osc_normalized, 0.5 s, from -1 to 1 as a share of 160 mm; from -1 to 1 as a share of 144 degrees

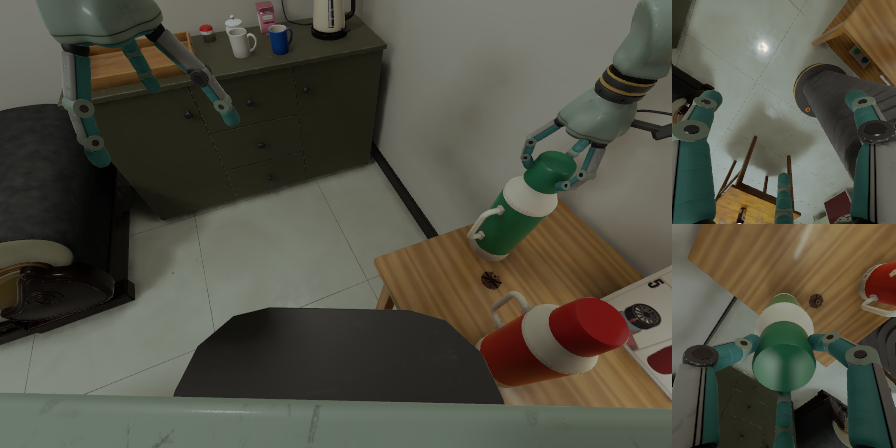R 499 -396 275, 0 0 -100, -54 84 0, 59, tips 0 -38 146, 33 19 146, -32 19 146. L 398 215 450, 0 0 -100, 0 -100 0, 142, tips 0 82 147, 71 -41 147, -71 -41 147. Base. Camera 98 1 657, 57 1 -82, 2 -100 0

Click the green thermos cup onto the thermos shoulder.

[0.000, 0.002, -0.001, 0.000, 0.000, 0.000, 0.37, 0.000, 0.000, 0.000, 0.000, 0.000, 0.000, 0.000, 0.000, 0.000, 0.000, 0.000, 0.000, 0.000, 0.000, 0.000, -1.00, 0.000, 0.000, 0.000, 0.000, 0.000, 0.000, 0.000, 0.000, 0.000, 0.000, 0.000, 0.000]
